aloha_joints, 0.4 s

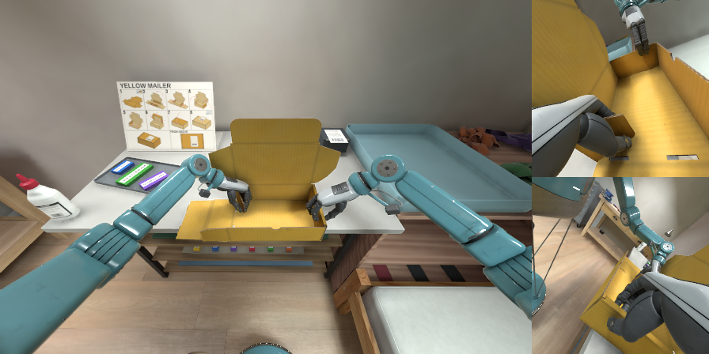R joints 49 44 -45 96 94 -74 -53, 453 -172 974, 1 11 -99, 4 99 11, 16, tips 16 32 123, 22 62 124, 4 63 123. L joints 54 18 -42 63 76 -74 -35, 532 82 917, -24 -14 -96, -46 89 -2, 0, tips 15 -38 124, 21 -52 126, 5 -51 123. Torso joints 365. Base. Head 0 42. Camera 129 -1 1429, 74 0 -67, 0 -100 0
[0.944, 0.308, -0.734, 1.099, 1.326, -1.290, -0.613, 0.00, 0.015, -0.038, 0.124, 0.021, -0.052, 0.126, 0.005, -0.051, 0.123, 0.858, 0.773, -0.779, 1.669, 1.637, -1.295, -0.932, 0.16, 0.016, 0.032, 0.123, 0.022, 0.062, 0.124, 0.004, 0.063, 0.123, 0.365, 0.000, 0.000, 0.000, -0.001, 0.734]

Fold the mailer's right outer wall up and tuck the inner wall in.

[0.934, 0.295, -0.737, 1.047, 1.331, -1.286, -0.643, 0.00, 0.016, -0.051, 0.119, 0.020, -0.042, 0.122, 0.005, -0.050, 0.124, 0.953, 0.719, -0.748, 1.482, 1.700, -1.374, -1.022, 0.33, 0.015, 0.023, 0.124, 0.022, 0.069, 0.125, 0.004, 0.069, 0.125, 0.365, 0.000, 0.000, 0.000, 0.001, 0.735]
